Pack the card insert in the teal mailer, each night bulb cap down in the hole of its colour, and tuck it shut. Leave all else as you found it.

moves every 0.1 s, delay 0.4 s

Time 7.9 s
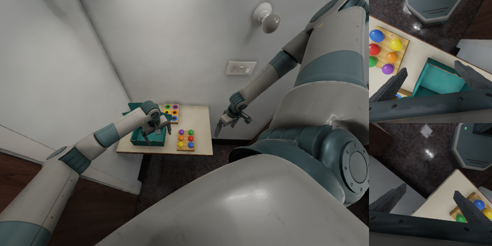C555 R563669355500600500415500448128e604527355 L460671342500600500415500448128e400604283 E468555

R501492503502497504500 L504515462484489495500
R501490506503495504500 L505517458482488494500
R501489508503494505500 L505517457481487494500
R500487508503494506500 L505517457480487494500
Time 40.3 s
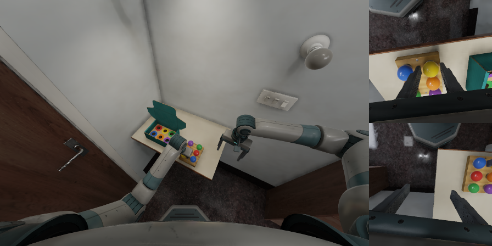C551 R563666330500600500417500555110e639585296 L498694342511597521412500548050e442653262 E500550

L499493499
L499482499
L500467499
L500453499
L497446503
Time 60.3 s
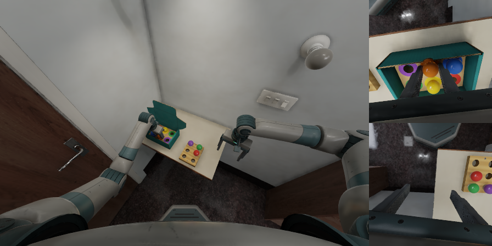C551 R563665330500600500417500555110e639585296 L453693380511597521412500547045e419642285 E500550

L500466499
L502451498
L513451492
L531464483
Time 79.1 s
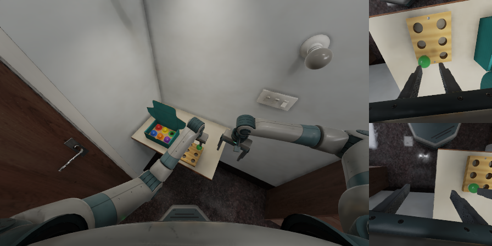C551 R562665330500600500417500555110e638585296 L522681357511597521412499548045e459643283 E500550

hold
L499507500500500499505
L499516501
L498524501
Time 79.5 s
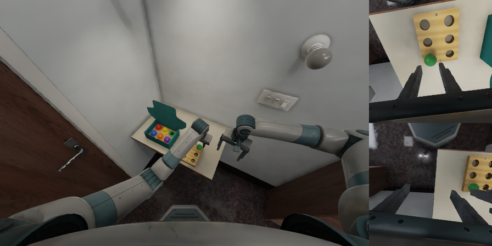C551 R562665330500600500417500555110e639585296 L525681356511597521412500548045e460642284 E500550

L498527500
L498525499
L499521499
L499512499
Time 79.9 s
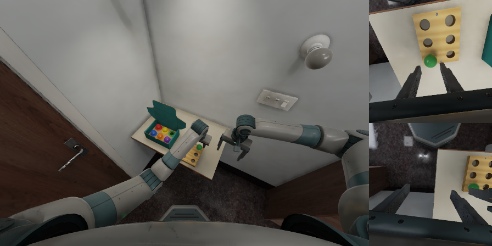C551 R562665330500600500417500555110e639585296 L525686356512597521412500547050e459643284 E500550

hold
hold
hold
L499499499
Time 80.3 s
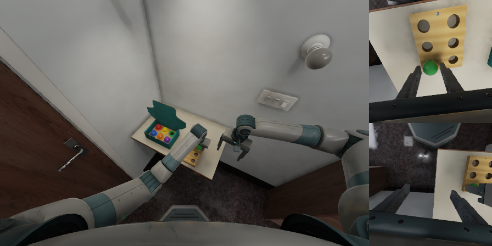C551 R562665330500600500417500555110e639585296 L525693356512597521412500547050e458643282 E500550

L499499499500499500489
hold
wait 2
L499497499
L499487499
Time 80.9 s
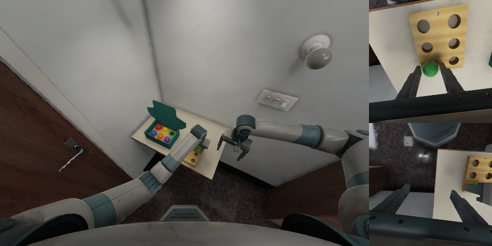C551 R562665330500600500417500555110e639585296 L525694356512597521412500547042e458644282 E500550

L500473499
L500456499
L498444500
L488441505
L477446513
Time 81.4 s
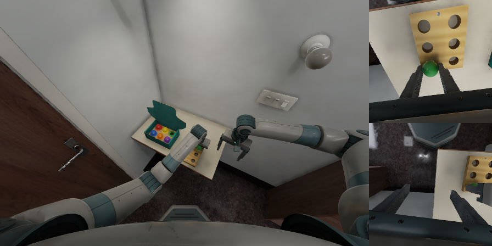C551 R562665330500600500417500555110e639585296 L525693356512597521412500547041e459644282 E500550

L461463522
L449480530
L442494533
L440498535
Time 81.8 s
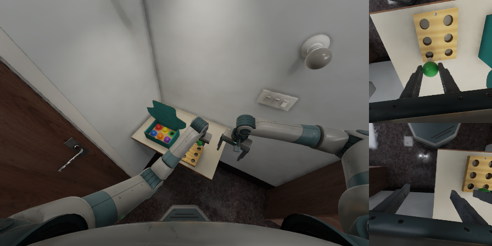C551 R562665330500600500417500555110e638585296 L523674357512597522412501547041e459640288 E500550

L440499535
L439499535
L440499535
L441503534501500501500
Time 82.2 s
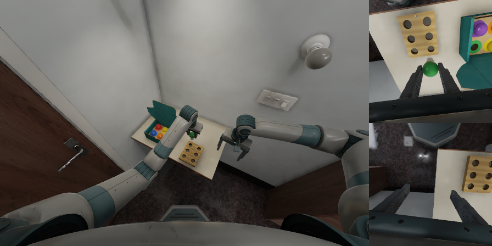C551 R562665330500600500417500555110e639585296 L509667366512597521412501547041e451638293 E500550

L451517528
L463534520
L479540511
L490536504
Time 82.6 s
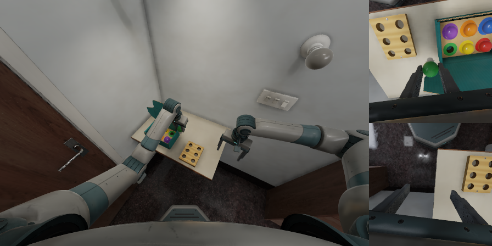C551 R563665330500600500417500555110e639585296 L489667378512597521412501547041e439636298 E500550

L497523500
hold
L499502499
hold
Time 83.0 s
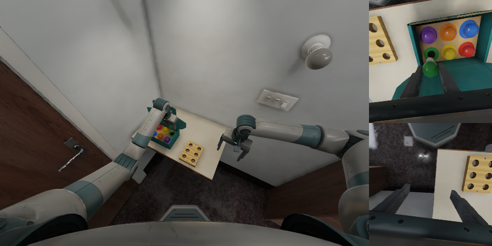C551 R563665330500600500417500555110e639585295 L476676386511597521412500547041e431635299 E500550

hold
hold
L499506500
L499514500
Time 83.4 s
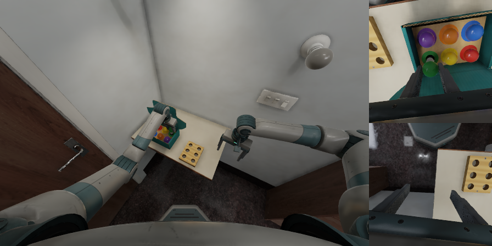C551 R563665330500600500417500555110e639585295 L475682387511597522412499547041e431636297 E500550

L499520500
L499520499
L500519499
L499517498
L500511499500501499500
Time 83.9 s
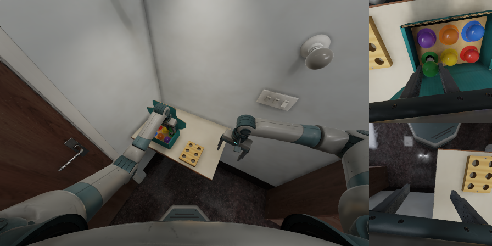C551 R563665330500600500417500555110e639585296 L475685387511597522412499547041e431636297 E500550

hold
hold
L499499499
hold
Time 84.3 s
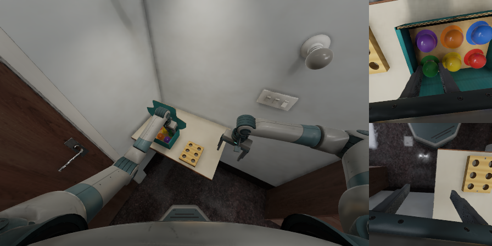C551 R563665330500600500417500555110e639585296 L475692387511597522412500547041e431637295 E500550

R499499499500500500460 L499499499500500500504
R499499499500500500460
R499499499500500500460
R499499499500500500460
R499499499500500500461
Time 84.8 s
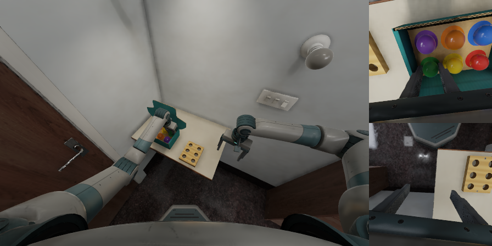C551 R563665330500600500417500555110e639585296 L475693387512597521412500548041e431637295 E500550

hold
R498498500 L499497499
R493496503500496500500 L499488499
R487494508500492500500 L499475499
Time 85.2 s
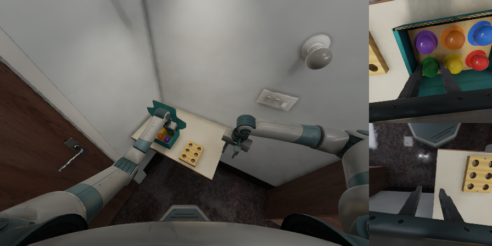C551 R563665330500600500417500555023e639585296 L475693387512597521412500548045e431637295 E500550

R478491514499486500500 L498458499
R471488518498483499500 L494447498500502500500
R466486521498480499500 L483446496499508501500
R465486522498479499500 L471454493498515502500
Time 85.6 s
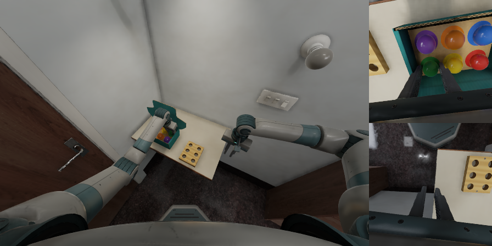C551 R562665331500600500415500553023e638585297 L475691387512597521412500548045e431637296 E500550

R465486522498478500500 L462465491497520503500
R466486521498478500500 L459471490497523503500
R466485521498478500500 L458475489497523503500
R467486521498479500500e465490529 L458476489497524503500e456477510
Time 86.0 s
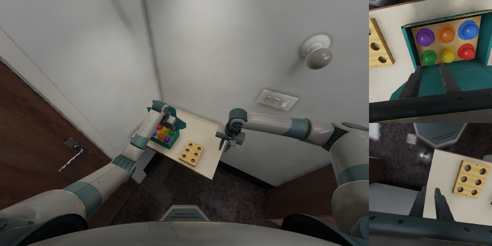C551 R552661337501600498406501535023e628585308 L472674386512597521415500552045e426633300 E500550

R467486521498479500500 L458476491497523503500e449469512
R468486522498479500500 L459477493497523504500e445461515
R467486521498478500500 L463479498497523504500e451456518
R468486522498478500500 L469482503497523505500e464459519
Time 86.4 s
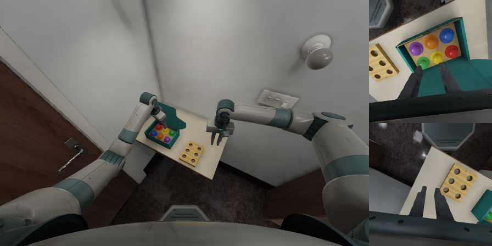C551 R543657344501600495401502513023e620583315 L460665383513598515429499570045e416630302 E500550

R468486521498479500500 L475485511497523506500
R468486522498479500500 L481487517498522507500
R468486522498479501500 L484488521499522507500
R467486523498478501500 L486488522500522508500
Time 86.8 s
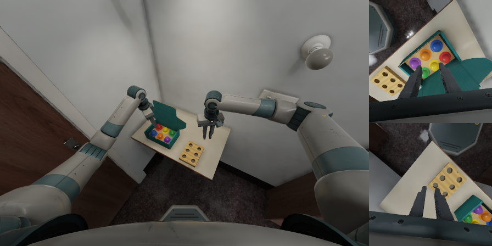C551 R532653351503600493401502487023e608580324 L447658381512599509451498587045e399618305 E500550

R468488523499478500500 L486489522500522508500
R468489524499478500500 L486489523500522508500
R469493525500479500500 L485489523500522508500
R470496527500479500500 L486488524500522508500
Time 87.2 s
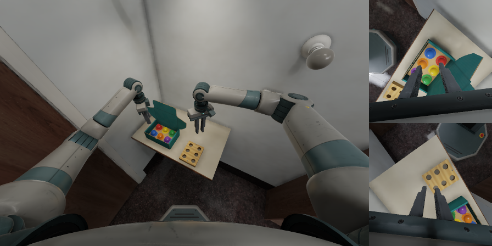C551 R520648359505599491407501463023e595576331 L439653386506600503476498597045e394607312 E500550

R472500529500479500500 L489489526500522508500
R474502530500478500500 L494489528500522507500
R475504530501479500500 L504492534500523505500
R476504529501480501500 L515494538500522503500
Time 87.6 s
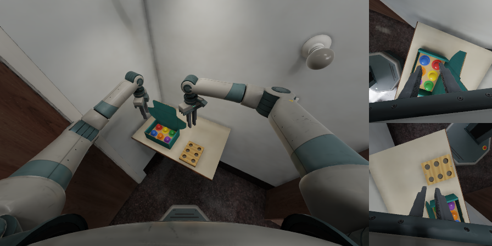C551 R509645368507599490420500440023e581573336 L434650394497600502502498600045e396599319 E500550

R480503524501483501500 L520496535501519502500
R486501518501487500500 L519497528501514501500
R493500510 L513498516501509501500
hold
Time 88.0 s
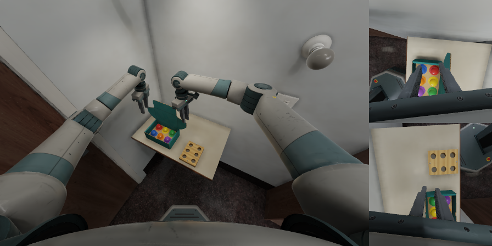C551 R500646378510599491438499422023e566571339 L432647404490599503529500596045e402591325 E500550

R500499500501499500500
L500498498501500500500
hold
hold
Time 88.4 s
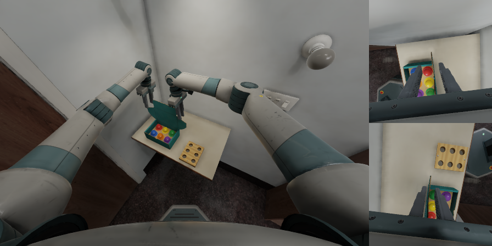C551 R494647385511599493452500412023e554570339 L437647415489599505547501588045e414584332 E500550

hold
R501499498
L503499498
hold
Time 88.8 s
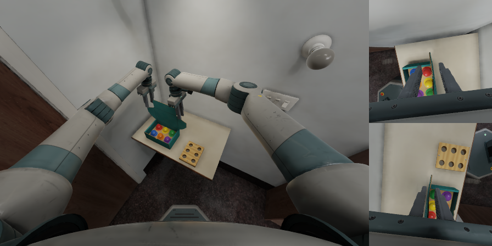C551 R494647386511599494453500412023e554570339 L437647416489599506548500588045e413584332 E500550

L503499498
hold
hold
R501506498e498501498 L500505499500500500477
R502514498 L500513500
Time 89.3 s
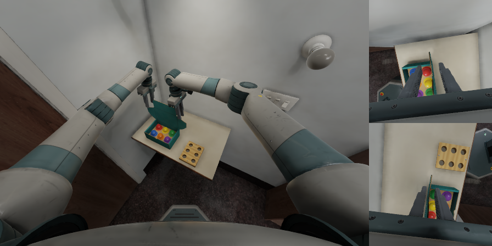C551 R494647386511599494453500412023e554570339 L438647416489599506548500588045e414584332 E500550

R503523498 L499523501
R504528498 L498528501
R504527497 L498526500
R504521497 L499520500
R503511498 L500510499
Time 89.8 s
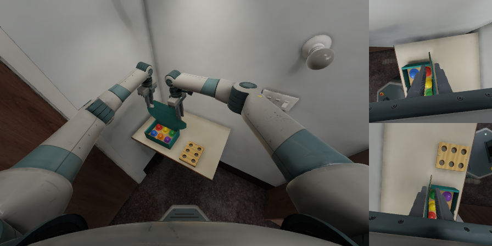C551 R494650386511599494453500412023e554572338 L438650416489599506548500588022e415586332 E500550

hold
L500500498
hold
hold
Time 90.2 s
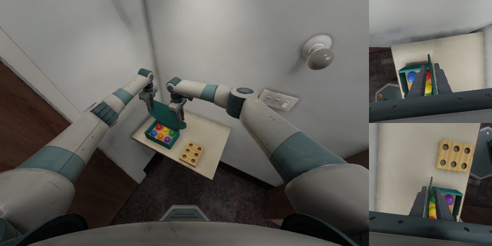C551 R495659385511599494453500412023e554577337 L437658417489599505548500588022e417588331 E500550

hold
hold
hold
R502498498 L501498498
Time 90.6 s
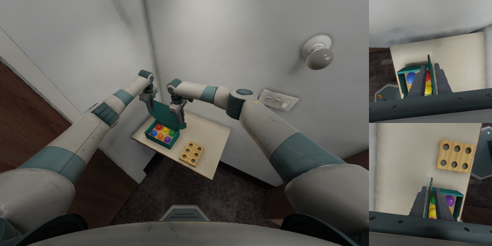C551 R495660385511599494453500412023e554577337 L437659417489599506548500588022e417588331 E500550

hold
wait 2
R500499499500500501478 L501498498500500500478
hold
hold
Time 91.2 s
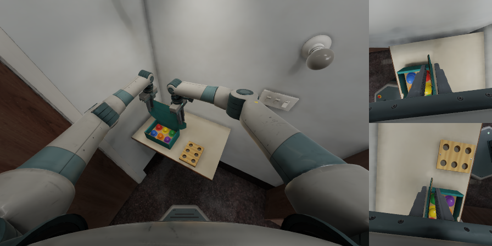C551 R495659385511599494453500412023e554577337 L437659417489599506548500588022e417588331 E500550

hold
hold
R501499498
R501499498501501500500
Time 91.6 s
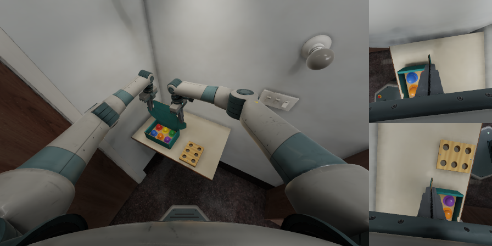C551 R495659385511599494453500412002e554577337 L437659417489599506548500588002e417588331 E500550

R500499497501504500500 L501498497500496500500
R499499496500509500500 L500498495500491500500
R497499495500515500500 L499498493500485500500
R496499494500520500500 L499498492500480500500
R496499493500523500500 L499498491500477500500
R496499493500524500500e496502499 L500498491500476500500
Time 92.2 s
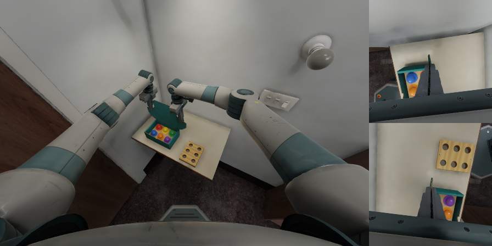C551 R495659385511599494449500414002e554577337 L437659416489599505544500590002e417588331 E500550

R495499493500524500500e495502499 L501498491500476500500
R495499494500524501500e496501500 L501498490500476500500
R494499495500524500500e494504498 L502499490500476500500
R494499495500524500500e495504498 L502499490500476500500
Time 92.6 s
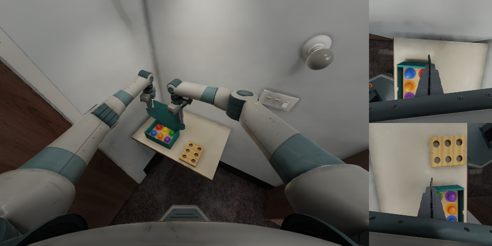C551 R494659383509599492432500427002e554578337 L436659415488599503524500597002e417589331 E500550

R494499495500524500500 L503499491500476500500
R494499495500524501500 L503498491500476500500
R493499496500524501500 L504498491500476500500
R493499497500524501500 L504498491500476500500
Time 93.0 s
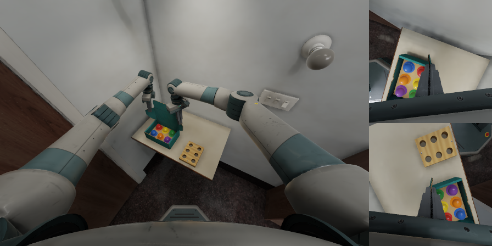C551 R492659382507599490414500449002e554578337 L436659412488599500496500600002e417590330 E500550

R493499498500524500500 L504498491500476500500
R493499498500524500500 L505498491500476500500
R493499498500524500500 L505499491500476500500
R493499498500524500500 L506499491500476500500
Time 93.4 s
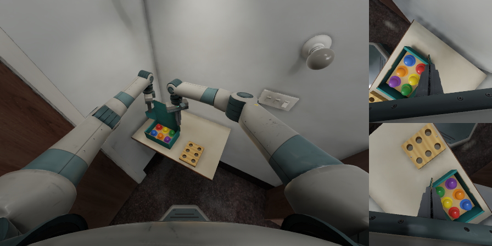C551 R489659381503599488402500478002e554580336 L436659409489599496465500594002e418592330 E500550

R493499499501524500500e497502498 L506499491500476499500
R493500499502524500500e497501499 L506499491501476499500
R492500499503524500500 L506499491502476498500
R492500498504523499500 L506500490502477498500
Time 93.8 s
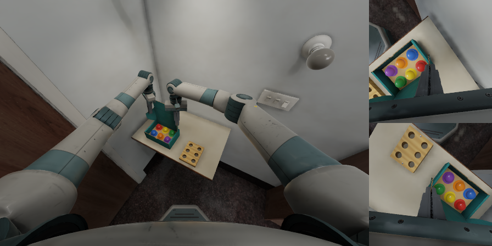C551 R487659380500599488400500507002e554582336 L437659407491599493440500580002e419593329 E500550

R492501497505522499500 L505501490504479497500
R492502496507519498500 L504502489505481495500
R492506492512513495500 L500506487510487493500e471528475
R492509487517506492500 L496509484515494490500
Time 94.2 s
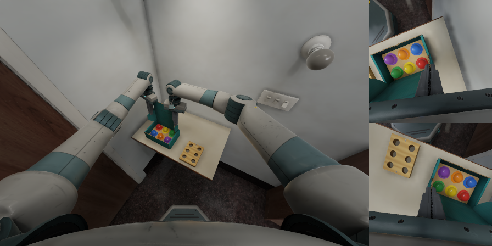C551 R484660380497600490405501531002e554582336 L439660405494600493422499562002e418596328 E500550

R491511483520501490500 L493511482519498489500
R491512482521500489500 L492513481520500489500
R492514484520499489500e481506496 L493515483520501489500
R494516485520499489500e477507495 L494516484520501490500
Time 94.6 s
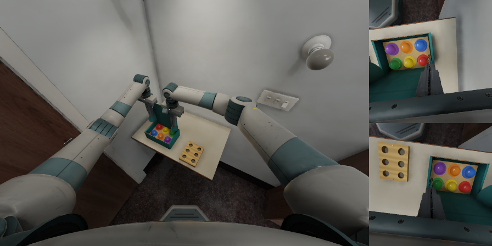C551 R481661379500600501414500550002e554584335 L439661402501600501411500545002e413603323 E500550

R494517486520498489500 L495517485520502490500
R495518486520498489500 L495518486520502490500
R495519487519499488500 L496519487520502490500
R495520489519499489500 L496520489520501490500
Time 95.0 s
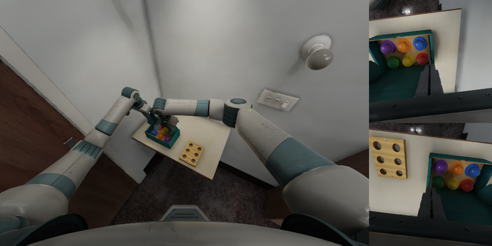C551 R479665374514596526414499551002e551586335 L437665397514596526410501545002e397617305 E500550

R496520490519499489500 L497521490519501490500
R496520492518499490500 L498521491518501490500
R497517493515499492500e470517483 L499517492515501492500
R498513494511499494500 L499513493511500495500
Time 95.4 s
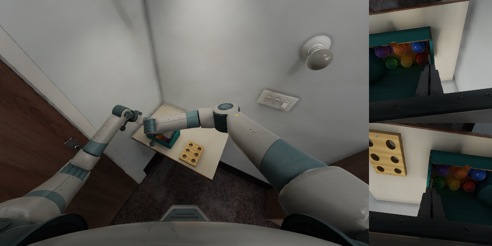C551 R477672370528581551413499549002e539591331 L434672393528581551411502546002e385630280 E500550

L500508495
hold
hold
R500501499499500500500 L501502498499501501500
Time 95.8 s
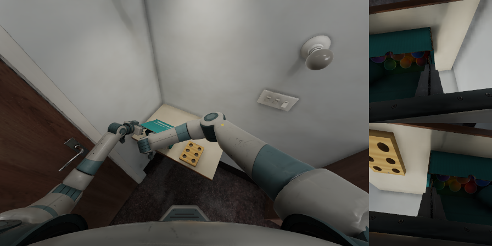C551 R476678368536566566413498549002e529597325 L433678391536565566411502547002e384635265 E500550

hold
hold
L501501498
R501499499500500500500
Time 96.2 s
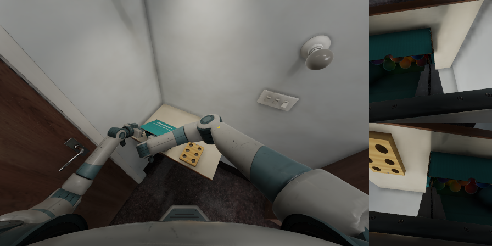C551 R475679368536564568413498549002e527598324 L433678391537563568411502546002e383636263 E500550

hold
hold
hold
R501499499500500500500
hold
hold
hold
R501499499500500500516 L501501498499500501516
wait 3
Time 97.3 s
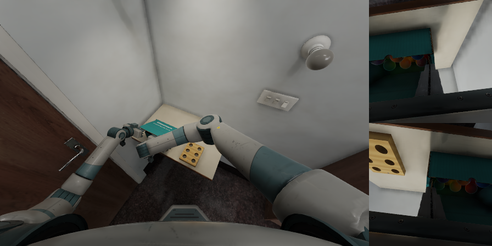C551 R475679368537564568413498549002e527598324 L433678391537563568412502547002e383636263 E500550

hold
hold
hold
R499495492499499500500 L500498498
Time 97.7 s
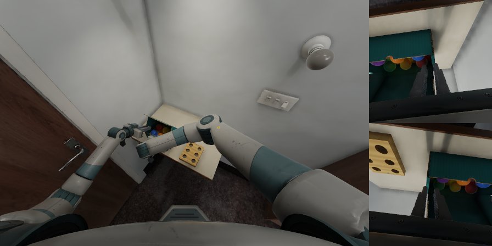C551 R475679368537564568413498549018e527598324 L433679390537564568412502547018e384636263 E500550

R497488482 L499496496
R499483475497494500500 L496493493
R505484474495488501500 L494490490
R511487478493482501500e535483519 L493488486
R514490481492479502500e541480520 L494486483499500501500
R515492484491478502500e542477519 L497486480498500502500
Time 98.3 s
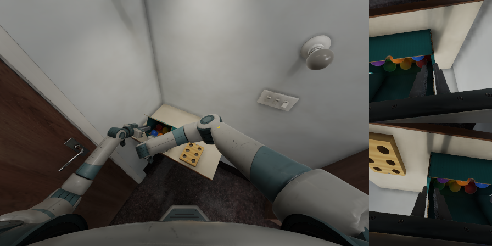C551 R475677364536564568412498548018e528597325 L433678390537564567412502547018e383636262 E500550

R514493484491477502500 L501487477496501503500
R512494488491477500500 L507490475495501503500
R511497494492477499500 L510490476493501504500
R509500501492478498500e532475511 L513494479492501505500
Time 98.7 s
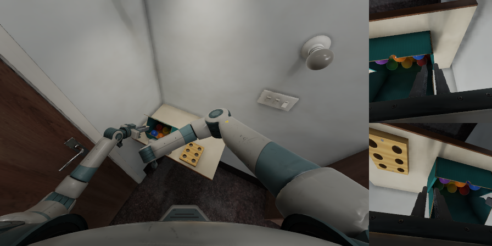C551 R477672357521570568404500529018e541591331 L430675385536565567412501547018e379634259 E500550

R507502506492477497500 L515496483492501505500
R506503509492477496500 L516499488492500505500
R505504509492477496500 L516500492492500505500
R505504510492477496500 L516502494491500505500
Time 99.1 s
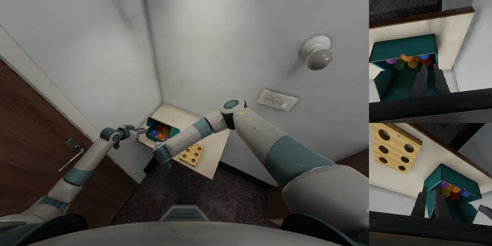C551 R481671354504576565400501505018e552586335 L431672378535569564412501547018e377633257 E500550

R506503509493477496500e519473506 L517503495491500505500
R505503509493477496500 L517503496491500505500
R506503508493477496500 L516503497491500505500
R505503508492477496500 L515503496491500504500
